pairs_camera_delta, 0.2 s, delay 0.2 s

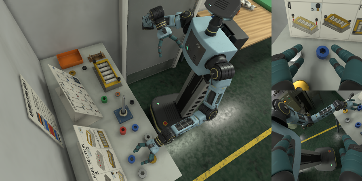R 204 -235 987, 39 90 20, -92 36 18, 112, tips 19 -66 131, 19 66 131, -19 66 131, -19 -66 131. L 26 397 1007, -74 65 15, -55 -72 42, 65, tips 19 40 131, 19 -40 131, -19 -40 131, -19 40 131. Base. Camera 1893, 7 -55 -83

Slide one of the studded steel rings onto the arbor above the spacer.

R: position x=+0 y=+1 z=+0 rotation rx=+0.0 ry=-0.1 rz=+0.0 | L: position x=+20 y=+71 z=-41 rotation rx=+0.3 ry=-1.9 rz=-2.6 grip=+1 thumb thumb_x=+0 thumb_y=+0 thumb_z=+0 index index_x=+0 index_y=+0 index_z=+0 middle middle_x=+0 middle_y=+0 middle_z=+0 ring ring_x=+0 ring_y=-1 ring_z=+0 | base forward=+0 left=+0 turn_left=+0.0
